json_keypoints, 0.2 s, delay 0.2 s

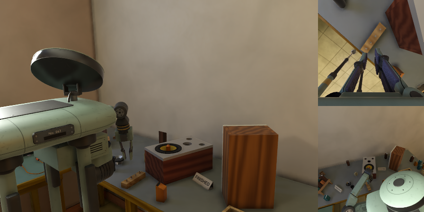R 485 111 173, 13 2 -99, 70 -71 8, 20. Base. Camera -331 -899 701, 71 67 -21, 69 -73 -3
{"arm": {"points": [468.8, 108.1, 291.4, 470.5, 125.0, 171.0, 498.5, 96.8, 174.0]}, "base": [0.0, 0.0, 0.000]}

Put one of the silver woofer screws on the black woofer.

{"arm": {"points": [470.8, 113.3, 215.5, 454.8, 125.2, 95.5, 487.7, 102.8, 95.5]}}
